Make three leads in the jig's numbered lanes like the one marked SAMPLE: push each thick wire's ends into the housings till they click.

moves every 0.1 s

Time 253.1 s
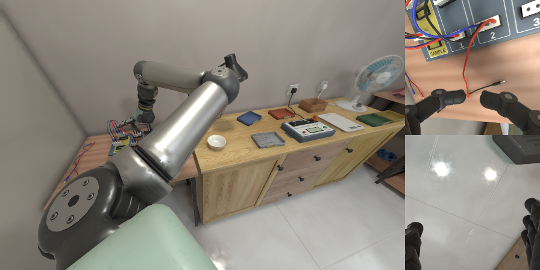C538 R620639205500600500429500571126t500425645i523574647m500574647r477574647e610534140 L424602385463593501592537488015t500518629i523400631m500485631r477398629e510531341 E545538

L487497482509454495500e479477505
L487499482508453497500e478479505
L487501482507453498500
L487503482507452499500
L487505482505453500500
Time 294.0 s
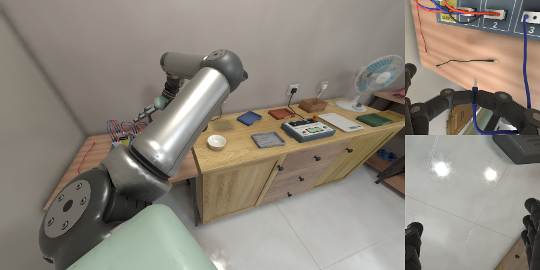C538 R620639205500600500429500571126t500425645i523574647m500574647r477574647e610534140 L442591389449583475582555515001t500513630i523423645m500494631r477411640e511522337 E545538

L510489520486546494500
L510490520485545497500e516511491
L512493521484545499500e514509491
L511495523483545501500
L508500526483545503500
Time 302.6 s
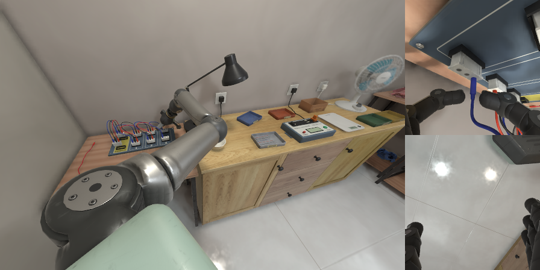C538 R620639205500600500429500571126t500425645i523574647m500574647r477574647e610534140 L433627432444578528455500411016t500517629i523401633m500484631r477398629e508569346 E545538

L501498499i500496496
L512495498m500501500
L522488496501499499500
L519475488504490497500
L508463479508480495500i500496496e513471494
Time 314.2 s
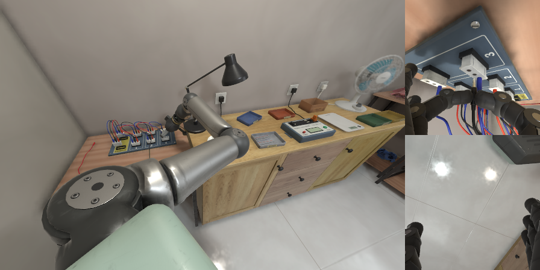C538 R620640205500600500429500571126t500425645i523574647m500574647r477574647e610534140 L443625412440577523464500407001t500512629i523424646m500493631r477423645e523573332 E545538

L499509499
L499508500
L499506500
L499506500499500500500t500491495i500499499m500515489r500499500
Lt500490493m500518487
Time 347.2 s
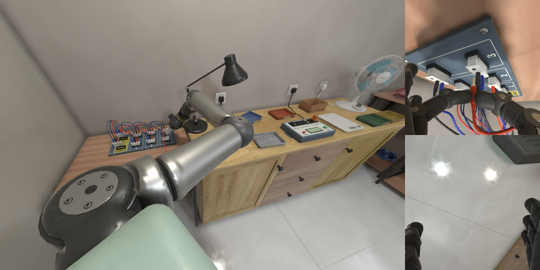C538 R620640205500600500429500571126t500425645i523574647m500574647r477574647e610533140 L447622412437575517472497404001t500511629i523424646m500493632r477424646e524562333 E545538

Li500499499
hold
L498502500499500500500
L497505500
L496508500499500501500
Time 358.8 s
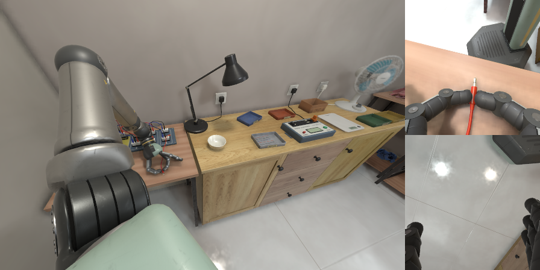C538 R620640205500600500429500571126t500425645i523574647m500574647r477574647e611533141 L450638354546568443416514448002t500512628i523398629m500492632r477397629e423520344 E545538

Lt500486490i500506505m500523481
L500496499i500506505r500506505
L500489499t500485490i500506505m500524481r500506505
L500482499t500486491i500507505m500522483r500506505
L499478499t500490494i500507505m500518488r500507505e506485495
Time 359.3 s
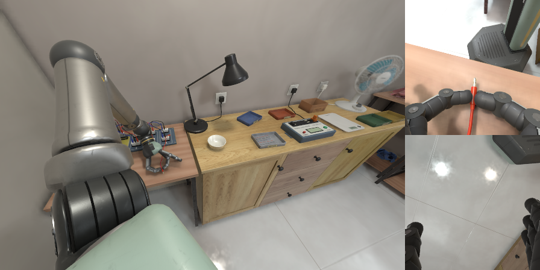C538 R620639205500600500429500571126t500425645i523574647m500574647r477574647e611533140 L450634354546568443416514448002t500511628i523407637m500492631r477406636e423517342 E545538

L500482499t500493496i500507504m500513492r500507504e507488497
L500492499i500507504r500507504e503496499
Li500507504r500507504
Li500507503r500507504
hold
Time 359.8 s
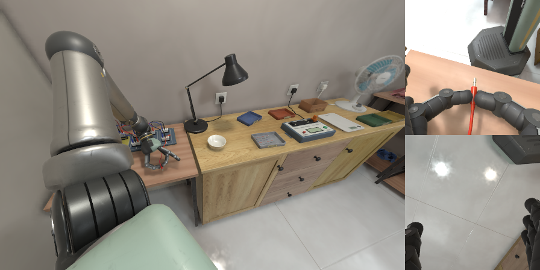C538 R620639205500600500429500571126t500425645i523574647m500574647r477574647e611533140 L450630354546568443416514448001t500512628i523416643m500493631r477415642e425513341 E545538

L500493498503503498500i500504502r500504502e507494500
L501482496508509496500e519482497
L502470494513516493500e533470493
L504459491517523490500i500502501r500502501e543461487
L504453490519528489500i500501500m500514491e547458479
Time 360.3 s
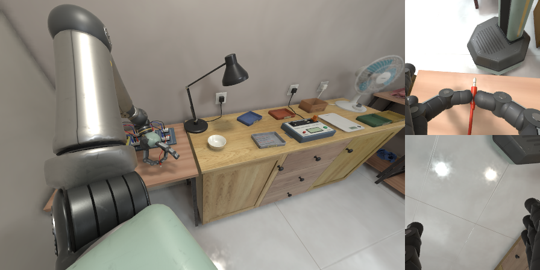C538 R620639205501600500429500571126t500425645i523574647m500574647r477574647e611533140 L451618352541573446409530473001t500512628i523422645m500493631r477420644e438501338 E545538

L501450490521532488500
L494452493520534488500t500491494m500516489
L486456497520537488500t500489493m500518487r500501500
L477463500519539489500t500487492m500520485
L469468503517540490500t500486491m500522483
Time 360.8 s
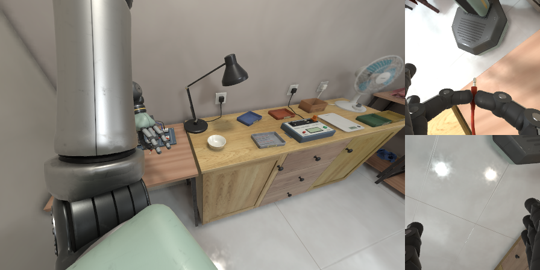C538 R620639205500600500429500571126t500425645i523574647m500574647r477574647e610533141 L446594350524586455425546547001t500512629i523422645m500493631r477422645e462484324 E545538

L463473507515541491500t500485489m500524480
L459477509514541492500
L457481510512541493500
L456484510511542494500
L460487511510544495500
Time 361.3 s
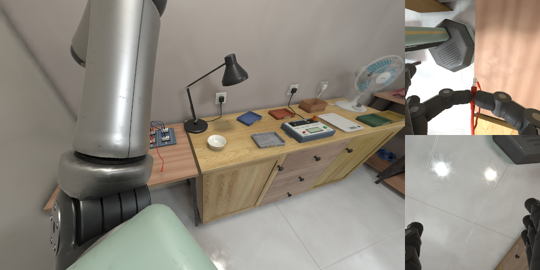C538 R620639205500600500429500571126t500425645i523574647m500574647r477574647e611533140 L424582355507594466489534593001t500511629i523422645m500492631r477422645e473487326 E545538

L467489511509547496500e515512511
L475492510507548497500e519513510
L481494509505548499500e525518512
L488497510503549500500
L494500510502549501500
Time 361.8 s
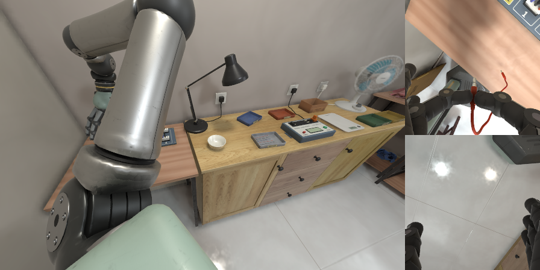C538 R620639205500600500429500571126t500425645i523574647m500574647r477574647e611533140 L411578362487597480569524568001t500511629i523422645m500492631r477422645e484496333 E545538

L499502509500548503500
L503503508498548504500
L508504508496547506500e537527500
L511506508495547507500e539528496
L515508508493547509500e540532494
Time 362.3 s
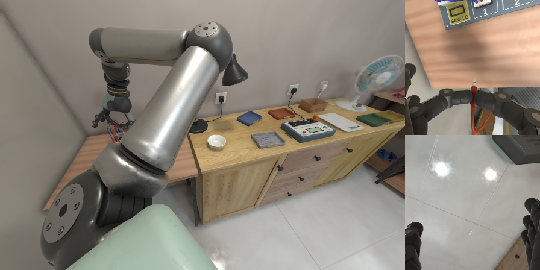C538 R620639205500600500429500571126t500425645i523574647m500574647r477574647e610533140 L414580367467594496594532487001t500511629i523422645m500492631r477422645e504511335 E545538

L517510508491546510500
L521512509489545511500
L524515510487544513500e539547486
L528518512486542514500e540549480
L534521513485541515500e538549472
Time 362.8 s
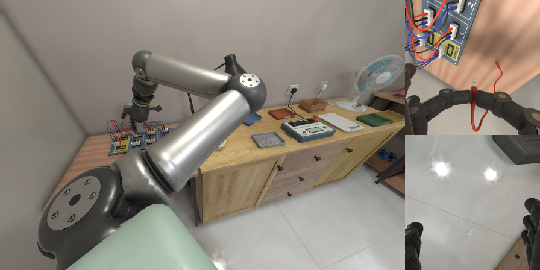C538 R620639205500600500429500571126t500425645i523574647m500574647r477574647e610533140 L424587372451587511550537422001t500511629i523422645m500492631r477422645e525534328 E545538

L539524514486537514500
L543527514487531513500e530553465
L542527515489524512500e519565472
L538525514492517509500t500486490i500501500m500523482r500501500e506574482
L527519511495511505500t500489492i500501501m500519486e497558491
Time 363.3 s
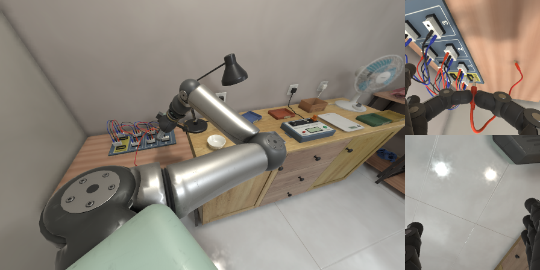C538 R620640205500600500429500571126t500425645i523574647m500574647r477574647e610533140 L448602381440576523486518403001t500511629i523423645m500492631r477422645e538567313 E545538

L513512505497505502500t500487491m500521484e496530497
Lt500486490m500523482
L498499500t500489492i500501500m500519486r500501501
Lt500492495i500502501m500514491r500502501
Lt500493496i500501500m500512492r500501501
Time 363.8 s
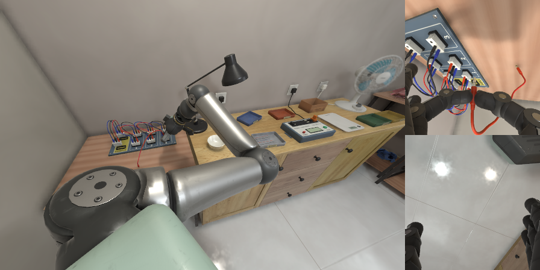C538 R620640205500600500429500571126t500425645i523574647m500574647r477574647e610533140 L452605382439576524481515403001t500511629i523424646m500492631r477423645e537575312 E545538

hold
Li500499499r500499500
hold
L498500501
hold
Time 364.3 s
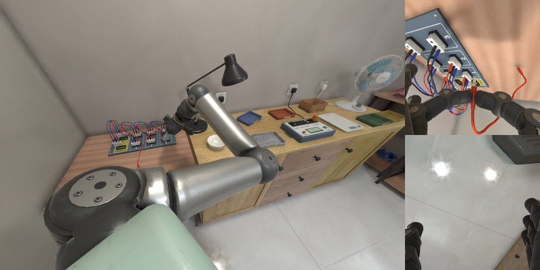C538 R620640205500600500429500571126t500425645i523574647m500574647r477574647e610533140 L452605382439576524481515403001t500512629i523423645m500493631r477423646e537574312 E545538

hold
hold
L499504509499502501500
L499510520498504503500
L500515530497506505500
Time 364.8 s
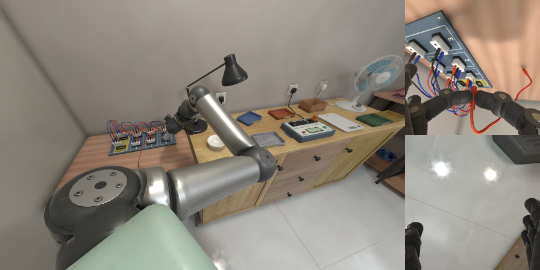C538 R620640205500600500429500571126t500425645i523574647m500574647r477574647e610533140 L452607387438575524478513403001t500512629i523423645m500493631r477423646e535576314 E545538

L500519537496507506500
L499521542495508506500
L497522543495508506500t500492495i500499500m500513491r500499499
L492521536496506505500t500490493m500516489
L487518527497504503500t500489492m500518487
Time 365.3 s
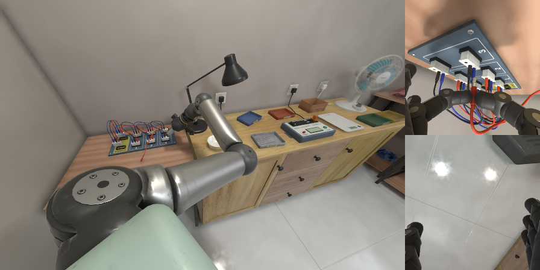C538 R620640205500600500429500571126t500425645i523574647m500574647r477574647e610533140 L451618408433570526465502406001t500512629i523422645m500493631r477423645e527582324 E545538

L484513516499503501500t500487491m500520485
L484507508t500488492i500501500m500519486
L490503502t500492495i500502501m500514491r500502501
Lt500493495m500512492
Lr500501501
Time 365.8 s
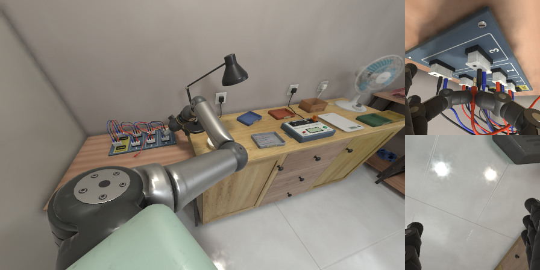C538 R620640205500600500429500571126t500425645i523574647m500574647r477574647e610533140 L445622412433570527463500407001t500512629i523424646m500493631r477423645e523584328 E545538

Li500499500
hold
hold
L499503500
L500507500500500498500
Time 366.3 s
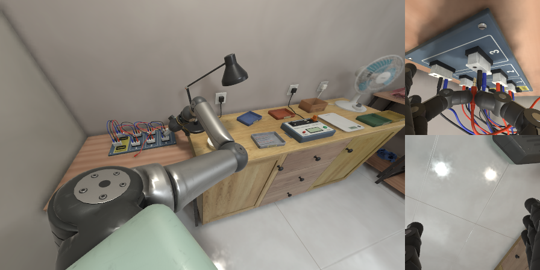C538 R620640205500600500429500571126t500425645i523574647m500574647r477574647e610533140 L445623413434570527463500407001t500512629i523422646m500492631r477423646e523584328 E545538

L500510500
L500510500
L499509499
L499507499
L499506499500500499500
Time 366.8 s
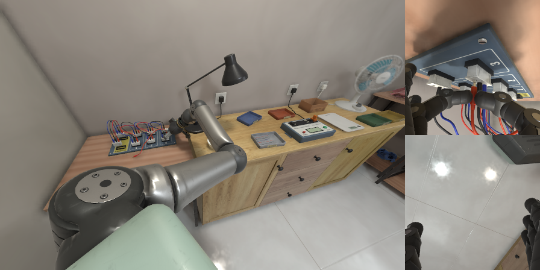C538 R620640205500600500429500571126t500425645i523574647m500574647r477574647e610533140 L446627413434570527463501407001t500512629i523422646m500492631r477423646e523586328 E545538

L499506500t500491494m500515490r500499499
L499505500t500490493m500517488
Lt500488492m500519486
L499502499t500487491m500521484
Lt500485490m500523482
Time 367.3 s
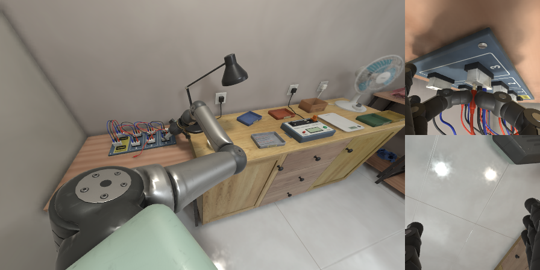C538 R620640205500600500429500571126t500425645i523574647m500574647r477574647e610533140 L446628413435571527463501407001t500511629i523422646m500492631r477423645e522586328 E545538

Lt500485489m500524481
Lt500488492m500519487
L499501500t500496497m500507496
L499500500t500501500m500501500
Lm500499500
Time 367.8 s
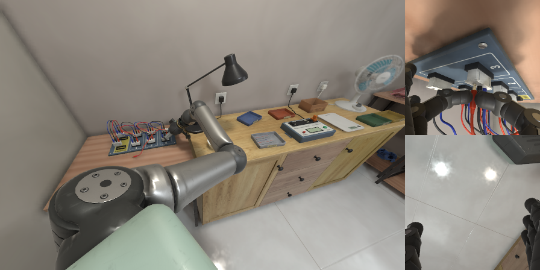C538 R620640205500600500429500571126t500425645i523574647m500574647r477574647e610533140 L446628413435571527463501407002t500512629i523422646m500493631r477422645e522586327 E545538

L499500500t500501500
Lt500502500m500498500
L499499500t500504500m500496500
Lt500505500i500492496m500494500r500492496
Lt500503500i500486492r500486492
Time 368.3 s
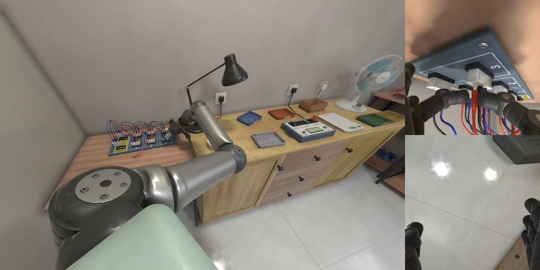C538 R620640205500600500429500571126t500425645i523574647m500574647r477574647e610533140 L446628413435571527463501407010t500516629i523419644m500488631r477419643e522586328 E545538

Lt500501500i500483489m500497499r500486492
L499499500i500484489r500487492
L498495500499500497500i500488492r500490493
L496490500497500495500i500492494r500492494e498483511
L495488500497500494500r500493495e498477513
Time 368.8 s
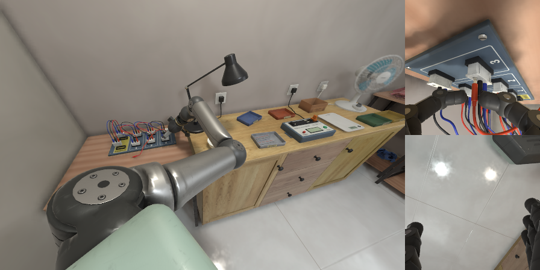C538 R620639205500600500429500571126t500425645i523574647m500574647r477574647e610533140 L445625413438575525463500407013t500516629i523399630m500486630r477401632e522583330 E545538

L496489500497500494500e497478512
L497494500i500499499e498487507
L498498500
hold
Lt500498500m500501500
Lt500495500m500505500
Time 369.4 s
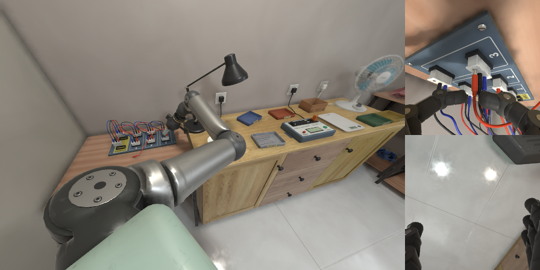C538 R620639205500600500429500571126t500425645i523574647m500574647r477574647e610533140 L445623413442578524463500407012t500516629i523399631m500486630r477398629e521577333 E545538

hold
Lt500496500m500505500
Lt500496500m500505500
Lm500505500
Lt500499500m500505500
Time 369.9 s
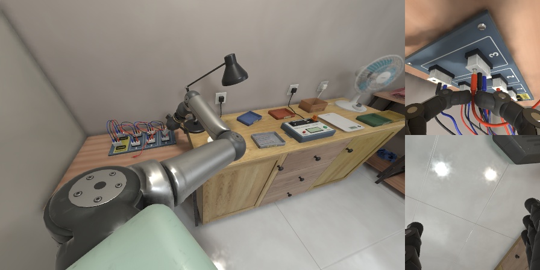C538 R620639205500600500429500571126t500425645i523574647m500574647r477574647e610533140 L444623413441578524463500407002t500511629i523399631m500492631r477398629e521577333 E545538

Lt500495496i500500499m500509494r500502502
Lt500493496i500502502m500511493r500504504
L499502500t500496498i500502502m500506496
L499504500
L500506499
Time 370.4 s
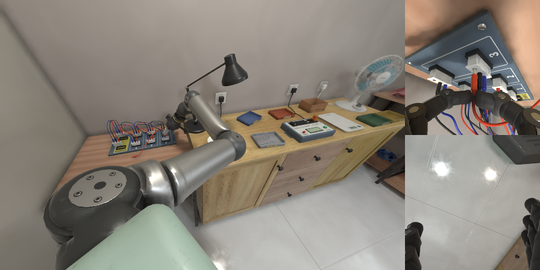C538 R620639205500600500429500571126t500425645i523574647m500574647r477574647e610533140 L444623413441577524463500407000t500511629i523402633m500493631r477401633e521577333 E545538

L501508499
L500508500
L499509500
L498511500
L497512500
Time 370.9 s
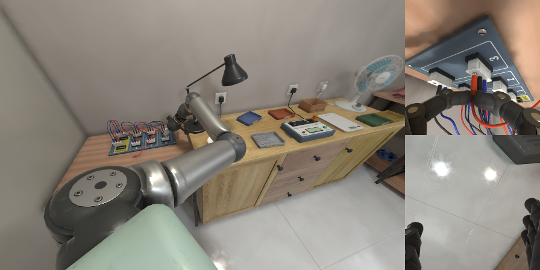C538 R620640205500600501429500571126t500425645i523574647m500574647r477574647e610533141 L445625413441577524463501407000t500510628i523402633m500492630r477401633e521578333 E545538

L497513500t500496499m500508497
L497513500
L497513500t500495499i500501501m500510496r500501501
hold
Lt500494498i500502501m500511495r500502501
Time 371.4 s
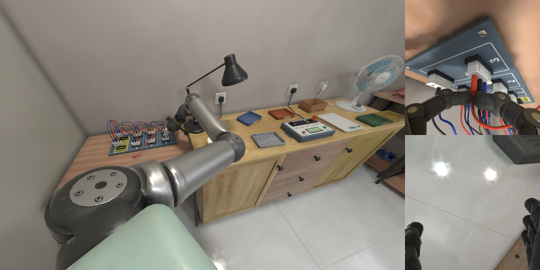C538 R620640205500600500429500571126t500425645i523574647m500574647r477574647e610533141 L444626414441577524463501407000t500510627i523402633m500492630r477402633e521578333 E545538

hold
Lm500512494r500501501
L499506499t500496499i500498499m500509496r500498499
L499503499t500500501i500495496m500502499r500496497
L500503499t500506502i500494495m500494501r500495496
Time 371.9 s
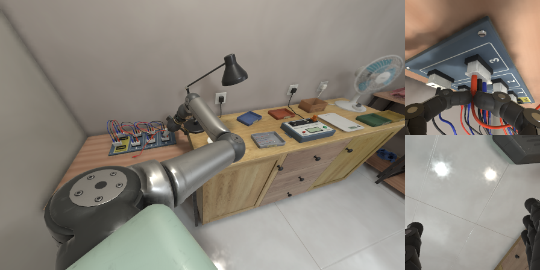C538 R620639205500600500429500571126t500425645i523574647m500574647r477574647e610533141 L445626413441578524463500407000t500510628i523402633m500492630r477402633e521578333 E545538

L503502498t500507502m500491501r500496496
L512495494t500508502m500491501
L518484489501498500500t500504500m500496500r500497497
L513471485507489497500r500498498e515476491
L500463482514478493500e513462496
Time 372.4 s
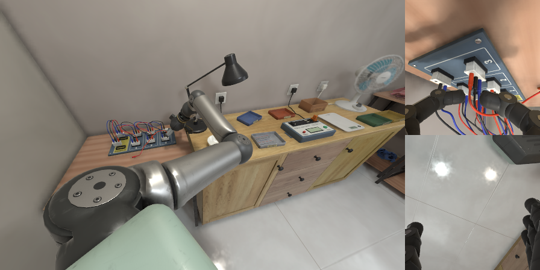C538 R620639205500600500429500571126t500425645i523574647m500574647r477574647e610533140 L450619409441578523469505405016t500517629i523398629m500484631r477401632e526574328 E545538

L487463482520469490500e507461501
L479468484523462489500
L475475484525458489500r500497498
L473481484525458490500
L471487483525458490500r500496496
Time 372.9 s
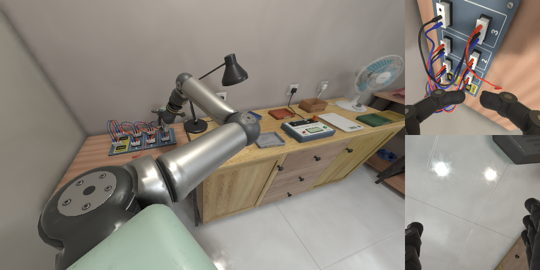C538 R620640205500600500429500571126t500425645i523574647m500574647r477574647e610533140 L441604400443580517539545420016t500518628i523398629m500484631r477400632e527557331 E545538

L469491482526457491500
L469496481526456492500e492484508
L469501481525457493500e492485508
L470505481525457493500
L471509482525457494500
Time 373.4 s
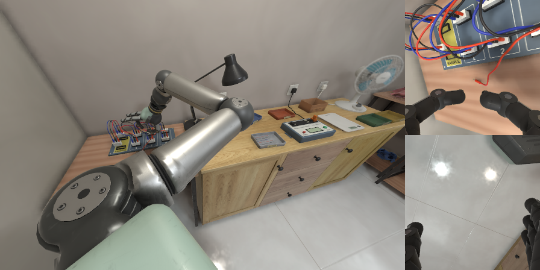C538 R620640205500600500429500571126t500425645i523574647m500574647r477574647e610533140 L424602389444583510583556501016t500518629i523398629m500484631r477398629e521548336 E545538

L473515483525456495500
L475520485524456495500
L477525486524456496500
L480529488524457497500
L483531489521461498500e489501509
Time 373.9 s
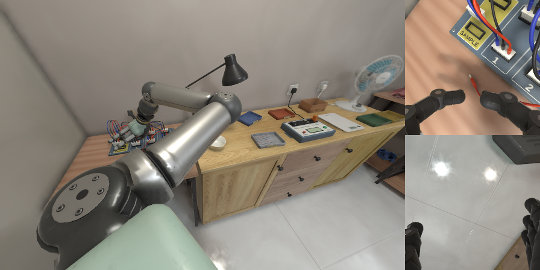C538 R620640205500600500429500571126t500425645i523574647m500574647r477574647e610533140 L412614381446584503549529582016t500518629i523398629m500484631r477398629e514547342 E545538

L485529490517468499500e490503508
L490526494510481499500
L495522497504492500500
L498512499
L499503499
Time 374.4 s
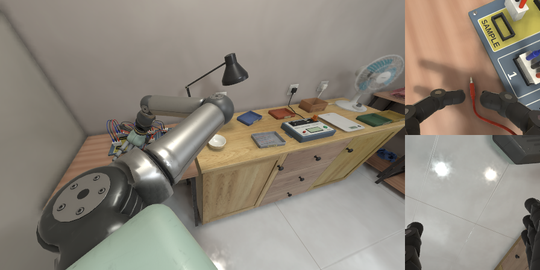C538 R620639205500600500429500571126t500425645i523574647m500574647r477574647e610533140 L407626378447584500520513597016t500518629i523398629m500484631r477398629e510550345 E545538

hold
hold
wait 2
L500500500
hold
hold
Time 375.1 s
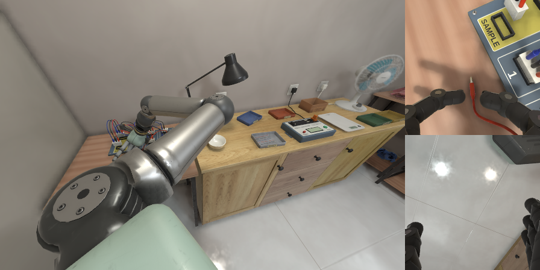C538 R620639205500600500429500571126t500425645i523574647m500574647r477574647e610533140 L407626378447584500521513597016t500518629i523398629m500484631r477398629e511550345 E545538

hold
L499508498
L498517496
L496521496
L496521498
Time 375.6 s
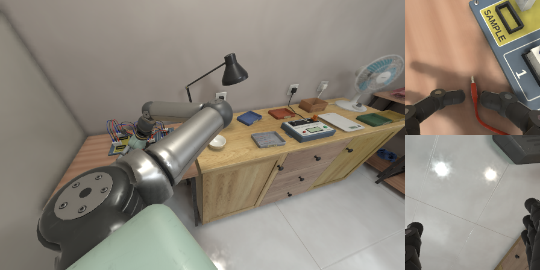C538 R620639205500600500429500571126t500425645i523574647m500574647r477574647e610533140 L406634377447585499520514597016t500518629i523398629m500484631r477398629e510554346 E545538

L496516499
L497511499
L498505500
L499501500
hold
L499500499500500499500t500498500m500502500
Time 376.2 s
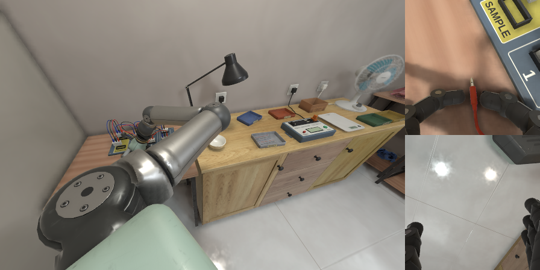C538 R620639205500600500429500571126t500425645i523574647m500574647r477574647e610533140 L406638377446584500521514597016t500518629i523398629m500484631r477398629e509558347 E545538

Lt500495500m500505500
hold
Lt500496500m500505500
Lt500497500m500505500
Lt500497500m500505500
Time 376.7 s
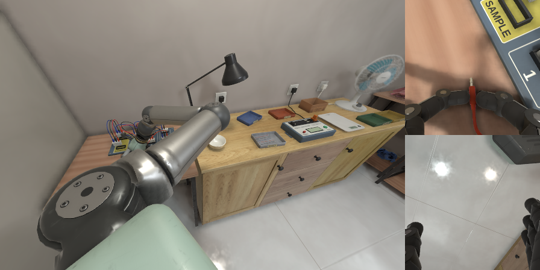C538 R620639205500600500429500571126t500425645i523574647m500574647r477574647e610533140 L406638377447585500521513597006t500513629i523398629m500489631r477398629e509557347 E545538

Lt500501500m500501500
Lt500496497i500503502m500508495r500502502
Lt500491494i500506505m500515489r500505504
Lt500487491i500506505m500520484r500506505
L499498500i500506505r500506505
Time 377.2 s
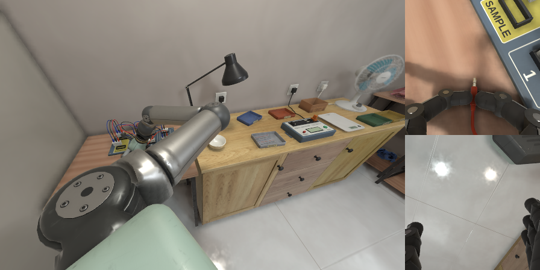C538 R620639205500600500429500571126t500425645i523574647m500574647r477574647e610533140 L405638377447585500521513597002t500512628i523402633m500492630r477402632e509557347 E545538

L499492500t500486491i500506505m500521484r500506505
L500484499t500489494i500507505m500517489r500507505
L500480499t500493496i500507504m500512493r500507504
L499480499i500507504r500507504
L499487499i500507504r500507504
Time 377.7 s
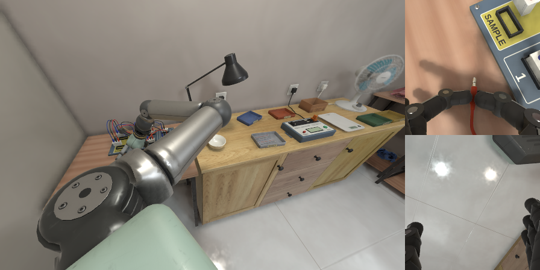C538 R620639205500600500429500571126t500425645i523574647m500574647r477574647e610533140 L405630377447585500521513597002t500512628i523412640m500492630r477412639e509553347 E545538

Li500507504r500507504
Li500507504r500507504
Lr500507503
L500498500500501500500
L504487501497507500500
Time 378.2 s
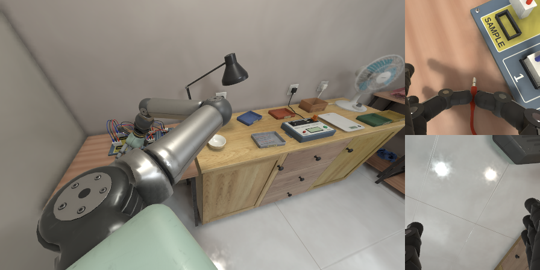C538 R620639205500600500429500571126t500425645i523574647m500574647r477574647e610533140 L406629377447585500521513597002t500512628i523420645m500492630r477422644e509552346 E545538

L508475503493513501500
L513464504490520501500
L518457505487526501500e515482486
L523456507483533502500t500492496m500513492e518484483
L527460508480538504500t500491495m500516490e521491480
